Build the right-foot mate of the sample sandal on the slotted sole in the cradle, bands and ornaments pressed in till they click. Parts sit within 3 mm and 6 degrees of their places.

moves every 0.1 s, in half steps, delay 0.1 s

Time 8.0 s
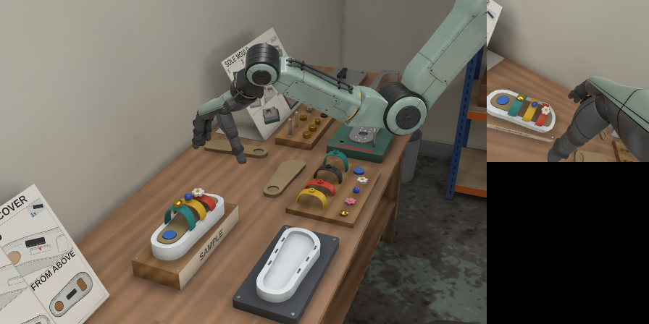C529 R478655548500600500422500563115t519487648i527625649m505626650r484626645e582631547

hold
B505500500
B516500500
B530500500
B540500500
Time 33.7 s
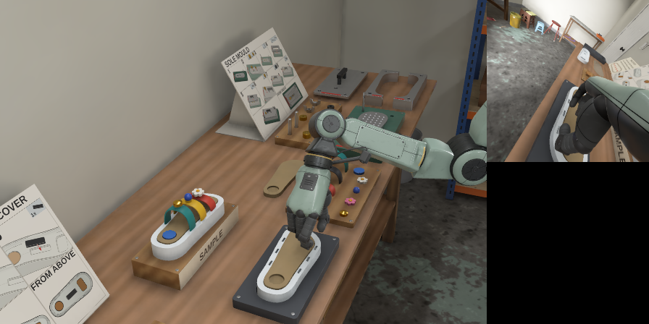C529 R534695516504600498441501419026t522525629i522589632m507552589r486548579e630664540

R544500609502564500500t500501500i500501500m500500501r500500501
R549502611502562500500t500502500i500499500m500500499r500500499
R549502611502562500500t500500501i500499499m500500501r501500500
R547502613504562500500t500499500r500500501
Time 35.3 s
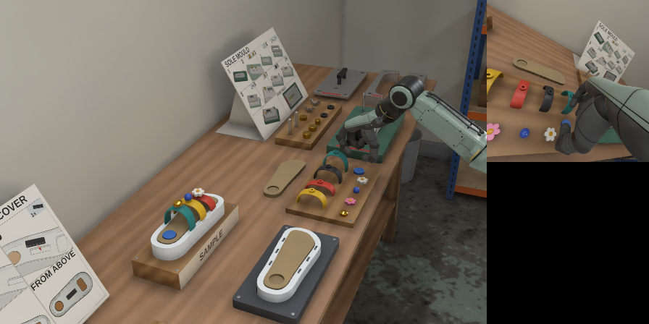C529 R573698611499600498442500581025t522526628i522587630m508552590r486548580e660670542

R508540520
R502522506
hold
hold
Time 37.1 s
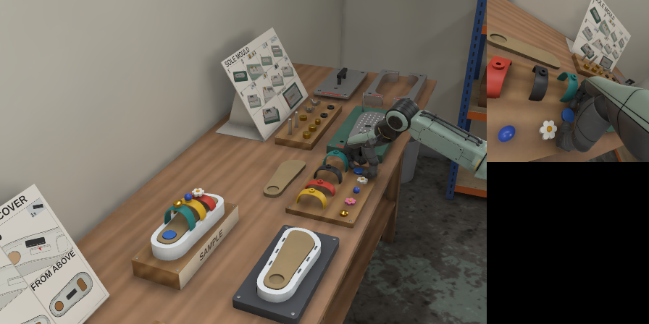C529 R575713614500600500446500584017t522531628i523582630m508552590r486548580e663670540

Rt500502500i500496501
Rt500503500i500496501
Rt501500500i500499500m500500499r500500499
Rt501502499i501498499m500500497r500500497
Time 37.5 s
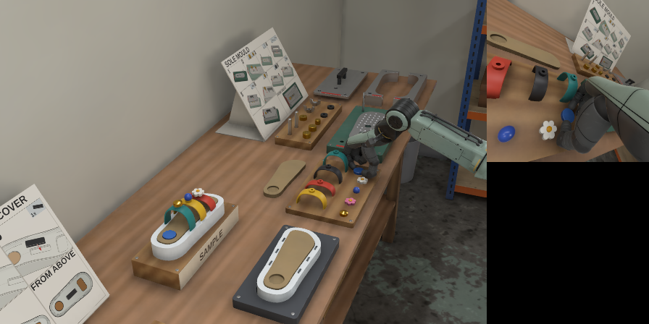C529 R575713614500600500446500584015t522532629i523579631m508552590r486548580e663670540

Rt501504498i501496498m500499496r500500496
Rm500500496r500500496
Rt500505498i501494498m500500496r500500497
Rt500505499m500500496r500500497
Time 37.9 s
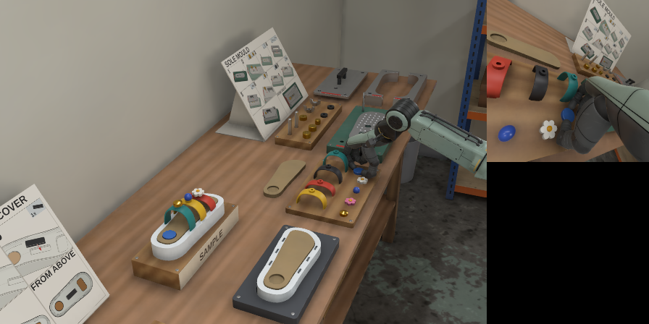C529 R575713614500600500446500584013t523533628i524578630m508552585r486548575e663670540

Rm500500496r500501497
Rm500500496r500501497
Rm500500496r500501497
hold
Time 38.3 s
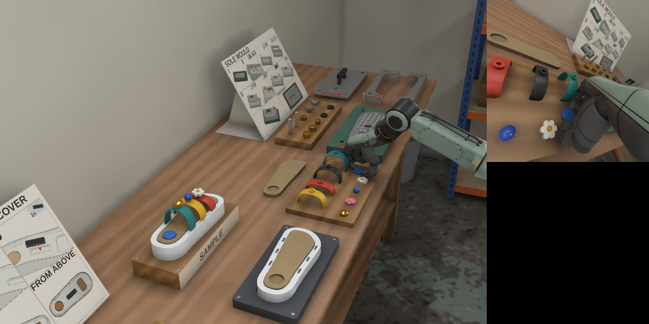C529 R576713614500600500446500584013t523533628i524578630m508552579r486550571e663670540

R500498500m500501497r500501497
R500492500
R500484500
R498476500m500501499r500501499
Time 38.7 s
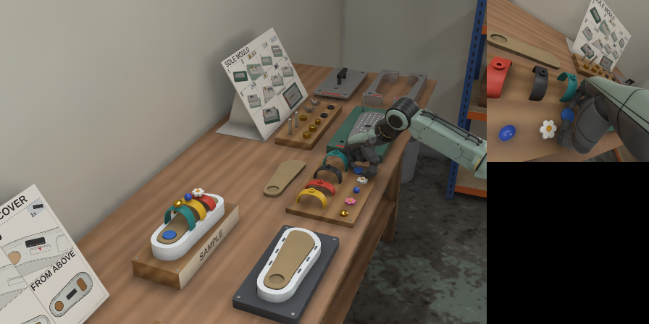C529 R576711614500600500446500584013t523533629i524578630m508553577r486551568e663670540

R498462500
R498448498
R490432482
R479426462
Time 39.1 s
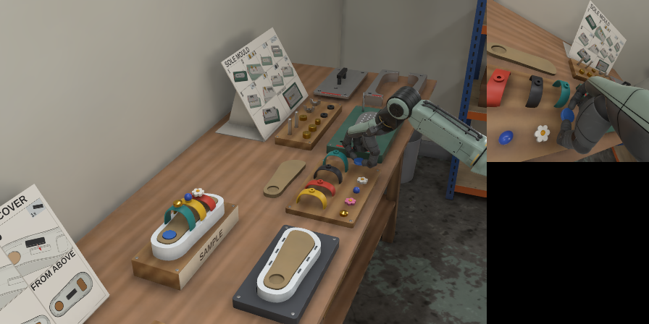C529 R575700612500600500446500584014t523533629i524578630m508554576r486551568e661670541

R467448437
R456476415
R450494405
R448502405
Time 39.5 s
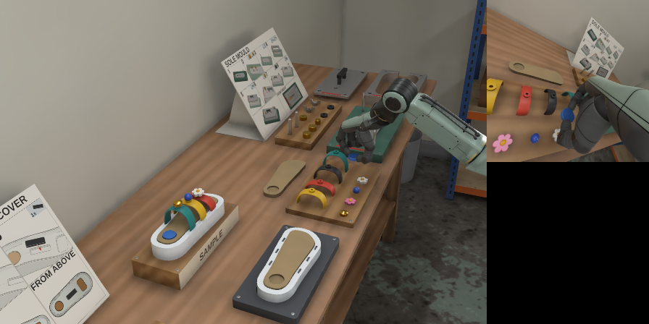C529 R566693596500600501446499584014t523533629i524578630m508554576r486551568e658670541

R448504405
R448504405
R448504405
R448504405
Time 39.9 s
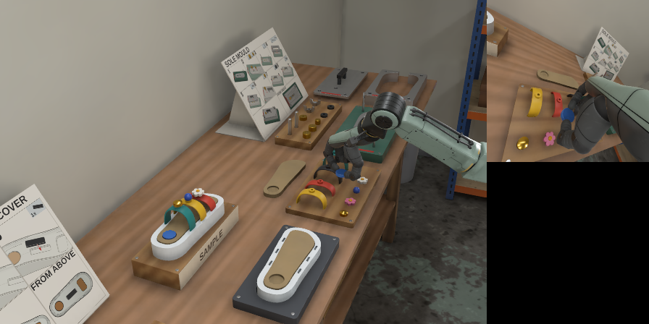C529 R554694575500600501446499584014t523533629i524578630m508554576r486551568e653670539

R450504405
R450502405
R450502405
R450504405
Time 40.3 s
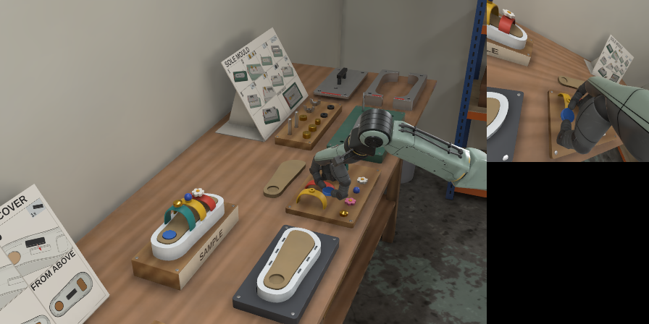C529 R543694553500600501446499584014t523533629i524578630m508554576r486551568e643668535

R450504405
R448502405
R448502405
R450502405
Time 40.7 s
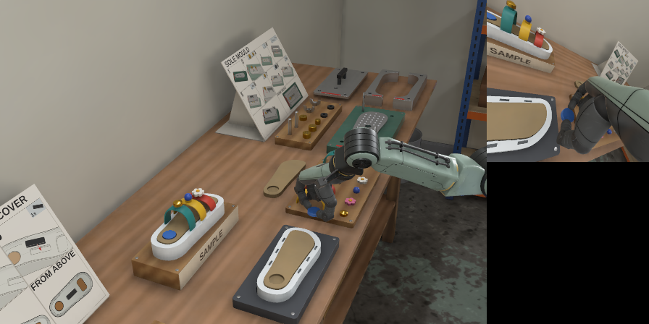C529 R532695532500600501446499584014t523533629i524578630m508554576r486551568e631664528

R450502405
R450502405
R450502407
R450502407
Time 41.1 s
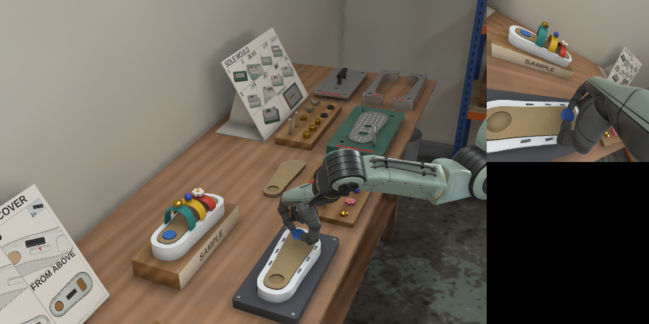C529 R521696511501600501446500584014t523533629i524578630m508554576r486551568e619657518

R452502409
R456504415
R464508433
R475512455
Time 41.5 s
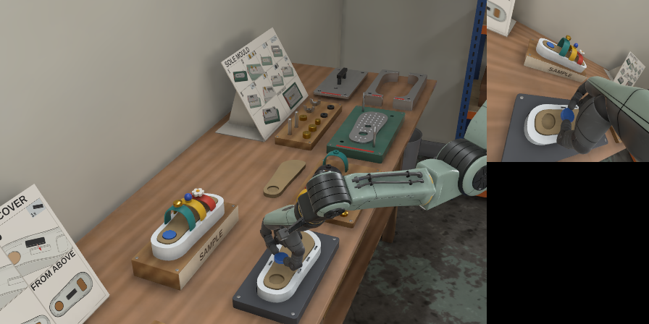C529 R511697493501600501446500584014t523533629i524578630m508554576r486551568e608646507

R488508478
hold
hold
hold
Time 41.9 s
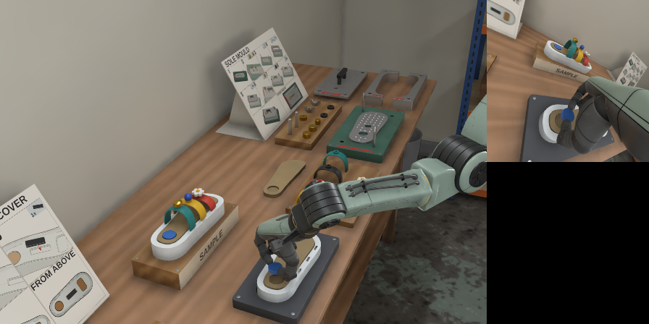C529 R509698490500600500446500584014t523533629i524578630m508554576r486551568e606645506

R502512500
R502522498
R502526498
R502524500
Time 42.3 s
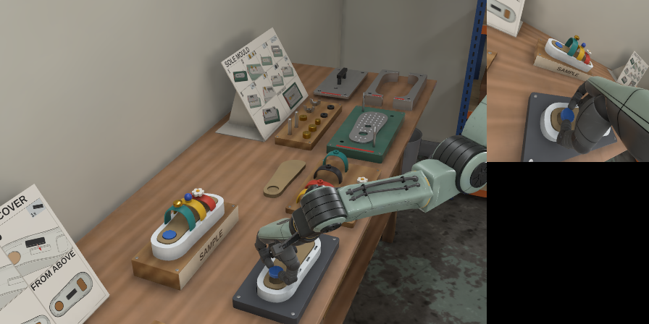C529 R510702489500600500446500584014t523533629i524578630m508554576r486551568e606645506

R502520500
R500514500
hold
hold
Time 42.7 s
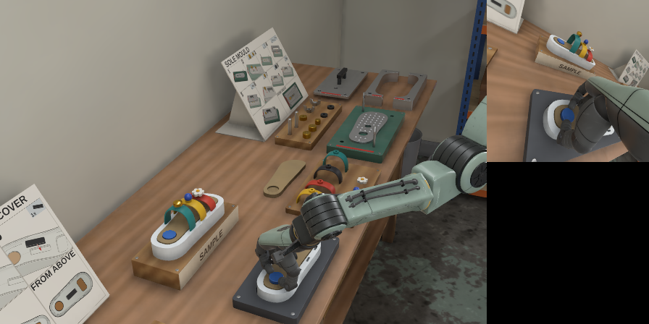C529 R510705489500600500446500584014t523533629i524578630m508554576r486551568e606645506

hold
Rt500503499i500497500
Rt500501500i500499500
Rt500499500i500501500
hold
R502500500t500498500i500502500
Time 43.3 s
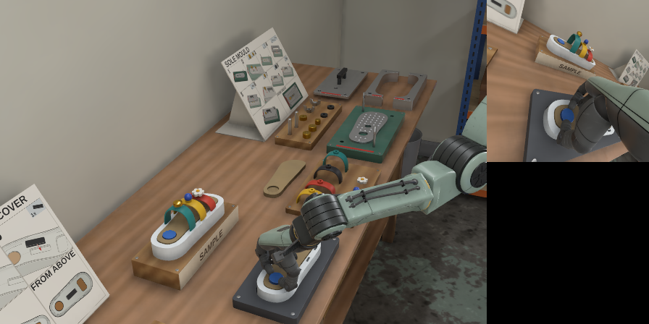C529 R510705489500600500446500584014t522533629i524579630m508554576r486551568e606645506

R502498500t500498500i500502500
R500494500t500494500i499506500m500500501r500500501
R500486504t500491501i499510500m500499506r500498505
R504474518t499490504i498511504m500500507r500499506
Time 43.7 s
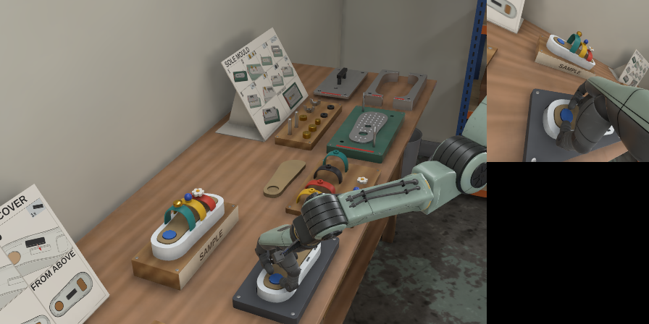C529 R510704489500600500446500584021t522528629i523583630m508554577r486551568e607645506

R513468536t497490509i497510510m500500507r500499506
R521474562500496500500t496491514i497508514m500500507r500499506
R530484587500494500500t498492514i498510515m500499506r500499505
R534494601500490500500t502490510r500499504
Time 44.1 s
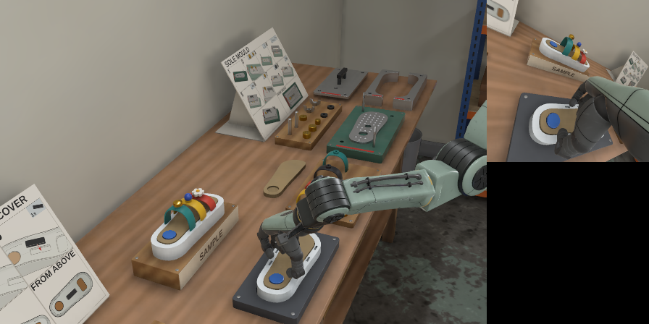C529 R513699500500600500444500583041t519515641i520597643m508553586r486549577e613653514

R534498603500484500500t502491505i500510504m500500502
R536500603500482500500t500489502i500510501
R536500605502480500500t502489500i500512500
R536502605502478500500t501489500i500509500
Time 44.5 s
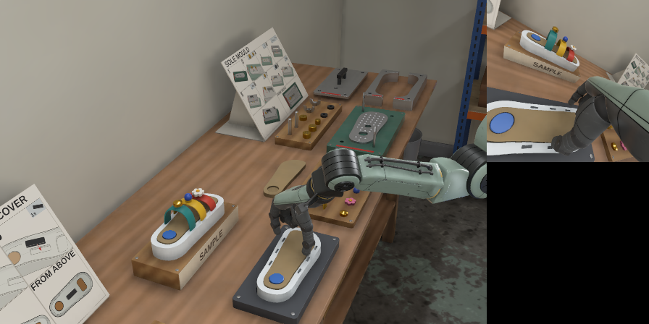C529 R521698522500600499434500576060t520502649i519611650m508553589r486548580e627662527

R534502603500478500500t499494500
R534500603500478500500
R534500603502478500500
R536500603502480500500
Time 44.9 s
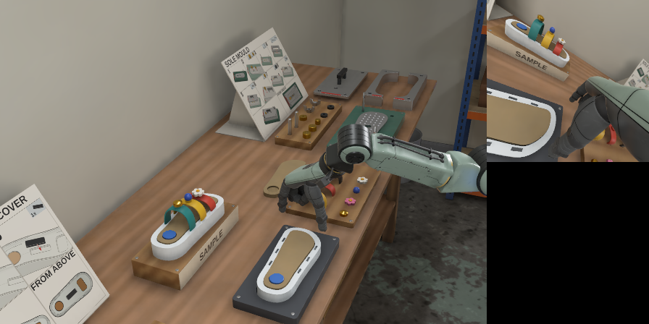C529 R529698546500600499422500563072t520494649i519618650m508553589r486548580e639667536

R536500603500480500500
R534500603500480500500
R534500603502482500500
R534500599502484500500
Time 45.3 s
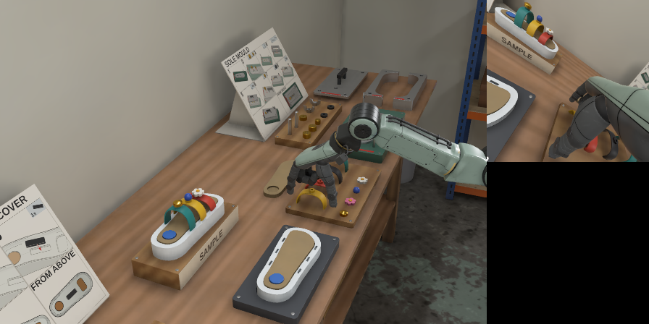C529 R536698569500600499413500550072t520494649i519618650m508553589r486548580e645668542

R532500593502488500500
R526500575500494500500
R519500554500498500500
R511500530
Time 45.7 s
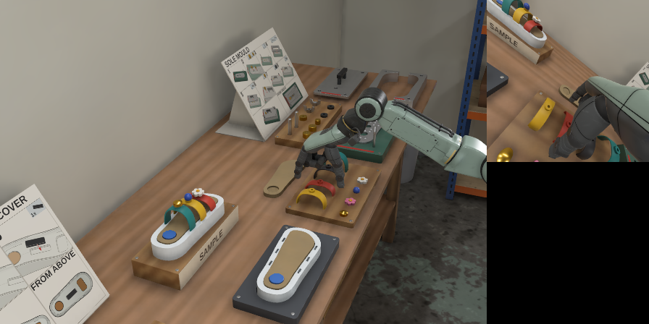C529 R543698587500600499409500543072t520494649i519618650m508553589r486548580e647668546

hold
hold
hold
hold
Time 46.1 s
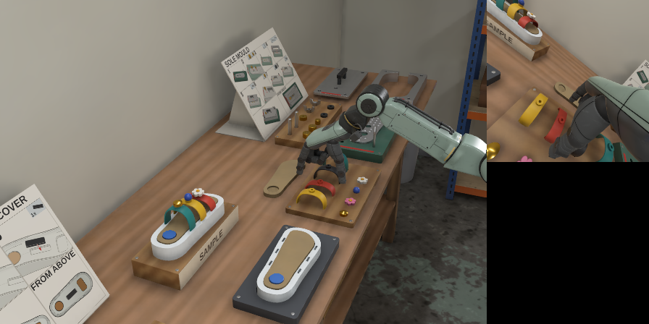C529 R544698589500600500410500543072t520494649i519618650m508553589r486548580e647668546

Rt500499500i502501500m500500505
Rt500497499i505504500m499502524
Rt500495499i508506500m498526549
Rt500494499i508505499m500564552
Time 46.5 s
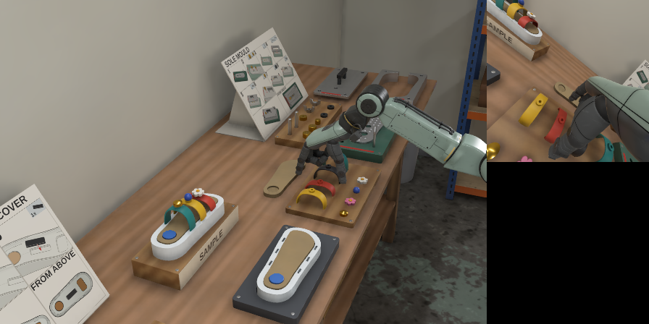C529 R544698589500600500410500543079t520492648i524623650m507556618r486548580e647668546

Ri506503499m501561532
Rm502545509
Ri502504499m501519500
hold
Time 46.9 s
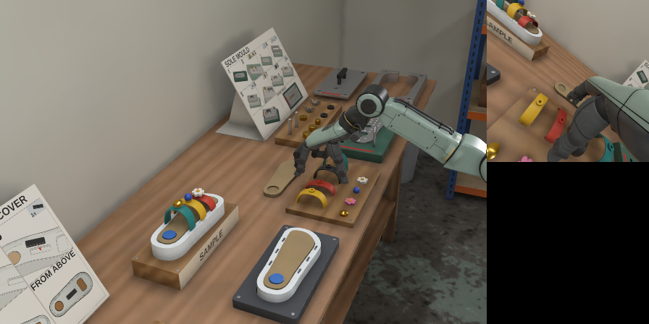C529 R544698589500600500410500543115t520487648i530622650m508623650r486548580e647668546

Rt500505501i501501500m500498500
R500512500t500509501i500495500
R498526500m500495500
R498534498t500505500i500496500m500496500
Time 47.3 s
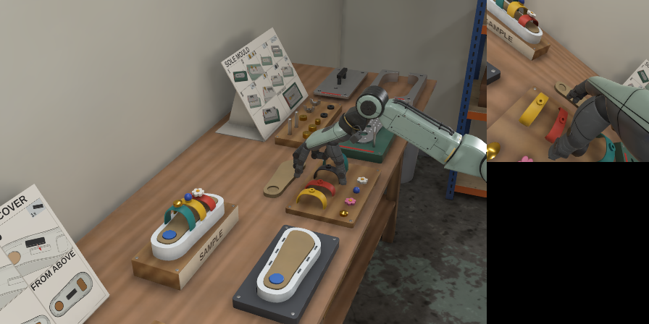C529 R544701589500600500410500543105t520496649i531619650m508621650r486548580e647668546

R500534498t500505500i500496500m500496500
R500528500t500505500i500495500m500495500
R500522500t500505500i500496500m500495500
R502512500t500505500i500496500m500495500
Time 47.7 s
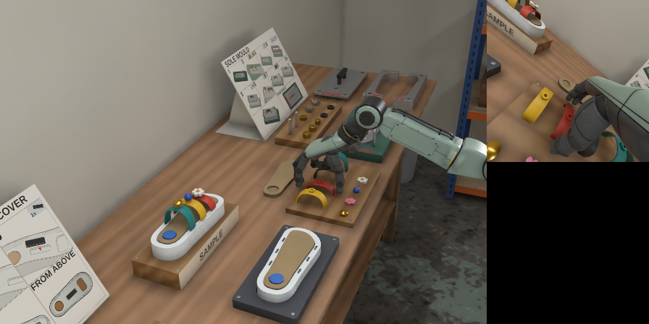C529 R543707589500600500410500543094t520501649i530613650m508615650r486548580e649669545

Rt500505500i500496500m500495500
R500500500t500505500i500496500m500495500
Rt500505500i500496500m500495500
Rt500504500i500496500m500495500
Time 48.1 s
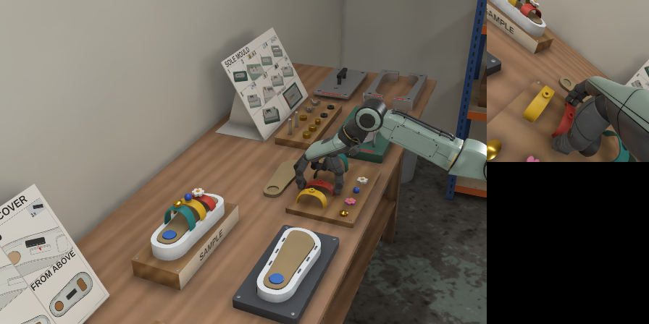C529 R544708589500600500410500543082t520507649i530609650m508609650r486548580e649669545

Rt500504500i500496500m500495500
Rt500499500i500496500m500495500
Rt500502500i500499500m500499500
Rt500509500i500498500m500498499r500500498
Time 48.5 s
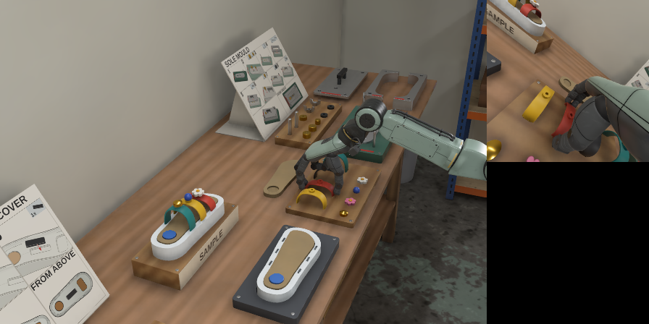C529 R543708589500600500410500543079t520507649i530605650m508605650r486548580e649669545

Rt500516500i500496500m500496499r500500496
Rt500517499i500493500m500493499
Rt500516499i500492500m500491499r500500496
R500498500i500491500r500500497
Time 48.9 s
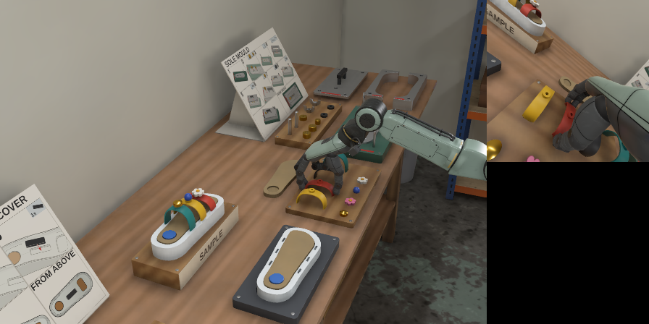C529 R544708589500600500410500543077t520510649i531606650m508606650r486548575e649669545

R500490500r500500497
R500480500t501516499i499492500r500501497
R500462500
R498448494r500501497
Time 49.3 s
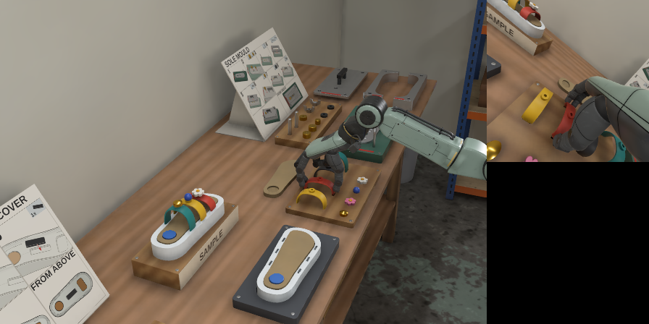C529 R544703589500600500410500543076t520510649i531605650m508605650r486549571e648668545

R491438474
R485434448r500501497
R478454422
R472482403
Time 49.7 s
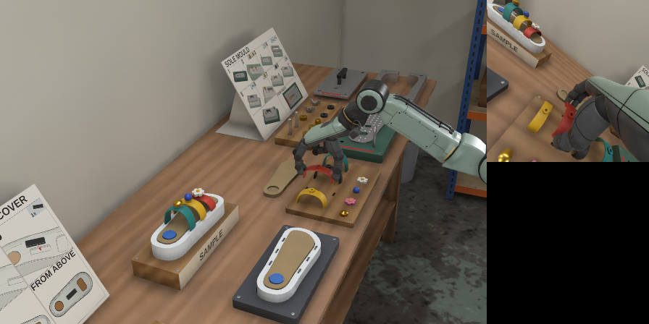C529 R541690579500600500410500543076t520510649i530605650m508605650r486550568e645668544

R470498397
R470502397
R470502397
R470502397
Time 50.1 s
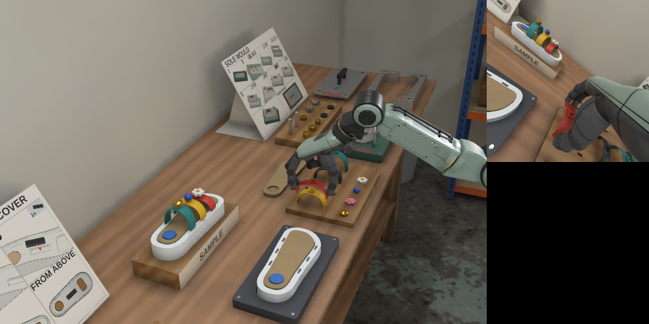C529 R534690556500600500410500543076t520510649i530605650m508605650r486551568e642667539

R470502397
R470502397
R470502399
R474506405
